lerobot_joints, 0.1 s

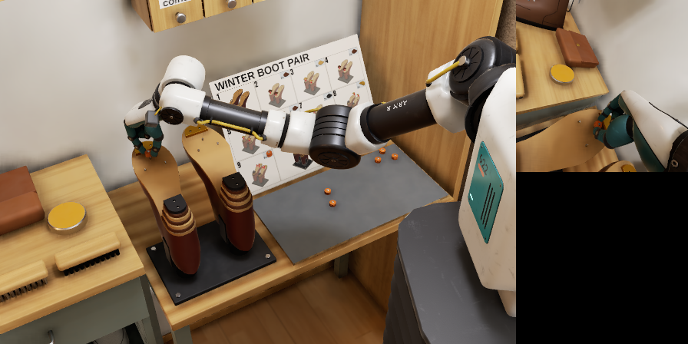R joints 35 28 68 14 -70 15, 584 -500 998, 0 0 -100, 90 -43 0, 4, tips 15 34 124, 15 61 125, 6 44 67, -10 41 60, -21 41 54. Torso joints 459. Base. Camera 368 581 1912, -1 -73 -68, -100 6 -4
{"j1.pos": 35.4, "j2.pos": 28.3, "j3.pos": 68.0, "j4.pos": 14.2, "j5.pos": -69.6, "j6.pos": 15.5, "grip.pos": 4, "thumb_x.pos": 15.4, "thumb_y.pos": 33.7, "thumb_z.pos": 123.9, "index_x.pos": 15.4, "index_y.pos": 61.0, "index_z.pos": 125.3, "middle_x.pos": 6.3, "middle_y.pos": 43.7, "middle_z.pos": 66.8, "ring_x.pos": -9.7, "ring_y.pos": 41.2, "ring_z.pos": 59.5, "little_x.pos": -21.3, "little_y.pos": 41.0, "little_z.pos": 53.6, "t1.pos": 458.7, "forward.pos": 0.0, "left.pos": 0.0, "turn_left.pos": 0.0}

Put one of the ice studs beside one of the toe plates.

{"j1.pos": 35.2, "j2.pos": 28.4, "j3.pos": 68.2, "j4.pos": 14.2, "j5.pos": -69.7, "j6.pos": 15.6, "grip.pos": 0, "thumb_x.pos": 15.2, "thumb_y.pos": 37.8, "thumb_z.pos": 122.8, "index_x.pos": 15.5, "index_y.pos": 56.9, "index_z.pos": 124.2, "middle_x.pos": 6.2, "middle_y.pos": 43.6, "middle_z.pos": 66.6, "ring_x.pos": -9.9, "ring_y.pos": 41.4, "ring_z.pos": 59.4, "little_x.pos": -21.0, "little_y.pos": 41.0, "little_z.pos": 53.4, "t1.pos": 458.7, "forward.pos": 0.0, "left.pos": 0.0, "turn_left.pos": 0.0}
